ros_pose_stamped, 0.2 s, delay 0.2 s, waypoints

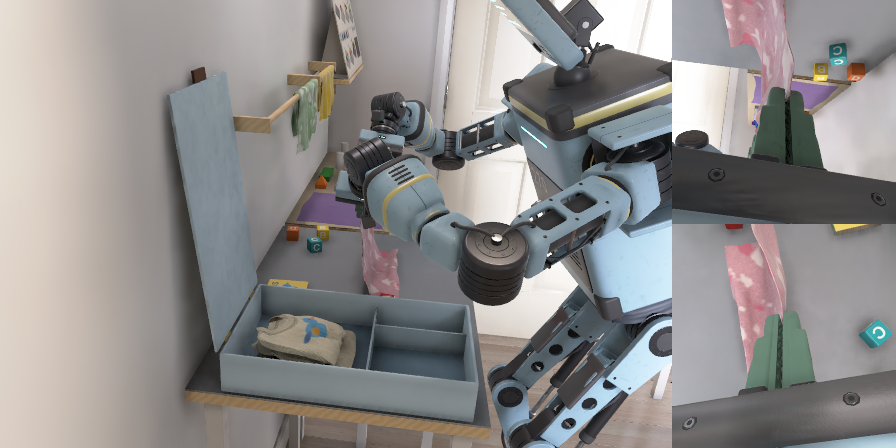R 471 -173 202, 17 66 -73, 98 -13 11, 2. L 506 36 196, -1 -68 -73, 98 -14 11, 2. Base. Camera 573 1206 648, -1 -92 -38, -100 0 4
right_pose: {position: {x: 0.4709, y: -0.1730, z: 0.2016}, orientation: {x: -0.688, y: -0.627, z: -0.306, w: 0.198}}
right_gripper: {position: 0.0015}
left_pose: {position: {x: 0.5060, y: 0.0359, z: 0.1961}, orientation: {x: 0.715, y: 0.597, z: -0.239, w: 0.274}}
left_gripper: {position: 0.0017}
base: {forward: 0.0000, left: 0.0000, turn_left: 0.000}

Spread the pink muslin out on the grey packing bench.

right_pose: {position: {x: 0.4946, y: -0.1775, z: 0.1777}, orientation: {x: -0.697, y: -0.622, z: -0.290, w: 0.211}}
right_gripper: {position: 0.0000}
left_pose: {position: {x: 0.5295, y: 0.0328, z: 0.1717}, orientation: {x: 0.712, y: 0.604, z: -0.247, w: 0.258}}
left_gripper: {position: 0.0000}
base: {forward: 0.0004, left: -0.0005, turn_left: 0.001}
